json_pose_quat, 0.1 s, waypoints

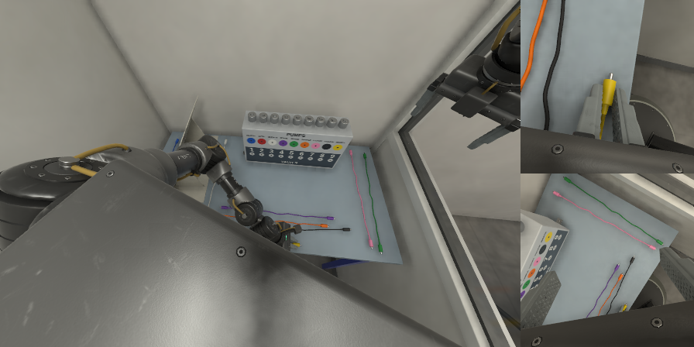R 541 -182 1353, 28 -14 -95, -44 -90 0, 110. L 286 -30 866, 23 -56 -79, -93 -38 0, 12. Base. Head 28 58. Camera 110 33 1610, 46 25 -85, 47 -88 0
{"right": {"position": [0.541, -0.182, 1.353], "rotation": [0.035, 0.962, -0.226, 0.151], "gripper": 0.110}, "left": {"position": [0.286, -0.030, 0.866], "rotation": [0.179, 0.785, -0.529, 0.266], "gripper": 0.012}, "base": [0.000, 0.000, 0.000], "head": [0.489, 1.018]}

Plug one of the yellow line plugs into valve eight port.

{"right": {"rotation": [0.037, 0.963, -0.220, 0.148]}, "left": {"position": [0.290, -0.039, 0.896], "rotation": [0.175, 0.789, -0.526, 0.264], "gripper": 0.000}, "head": [0.489, 1.015]}
